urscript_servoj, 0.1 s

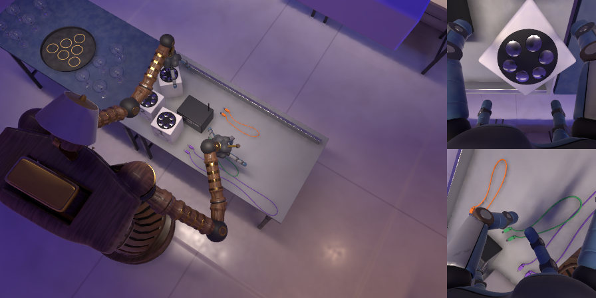R joints 93 56 -100 134 31 -89 -126, 580 -438 977, 49 -19 -85, -81 27 -53, 24, tips 0 -22 179, 146 0 157, 0 22 179, -146 0 157. L joints -23 56 27 59 -24 -110 -51, 854 101 981, 0 0 -100, -66 75 0, 195, tips 0 110 179, 110 0 179, 0 -110 179, -110 0 179. Torso joints 402. Base. Camera -127 -674 2877, 33 12 -93, 47 -88 5
servoj([1.6176, 0.9804, -1.7453, 2.3348, 0.5384, -1.5608, -2.1918]) # right
rq_move(224) # right
set_thumb([0.000, -0.022, 0.179]) # right
set_index([0.146, 0.000, 0.157]) # right
set_middle([0.000, 0.022, 0.179]) # right
set_ring([-0.146, 0.000, 0.157]) # right
servoj([-0.3996, 0.9779, 0.4791, 1.0338, -0.4161, -1.9204, -0.8852]) # left
rq_move(0) # left
set_thumb([0.000, 0.110, 0.179]) # left
set_index([0.110, 0.000, 0.179]) # left
set_middle([0.000, -0.110, 0.179]) # left
set_ring([-0.110, 0.000, 0.179]) # left
set_torso([0.402])
set_base([0.000, 0.000, 0.0000])

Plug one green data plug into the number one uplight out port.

servoj([1.6187, 0.9805, -1.7452, 2.3352, 0.5391, -1.5603, -2.1922]) # right
set_thumb([0.000, -0.021, 0.179]) # right
set_index([0.147, 0.000, 0.157]) # right
set_ring([-0.147, 0.000, 0.157]) # right
servoj([-0.4064, 0.9843, 0.4558, 1.0638, -0.4060, -1.9628, -0.9514]) # left
set_thumb([0.000, 0.109, 0.179]) # left
set_middle([0.001, -0.110, 0.179]) # left
set_base([0.000, 0.000, -0.0001])
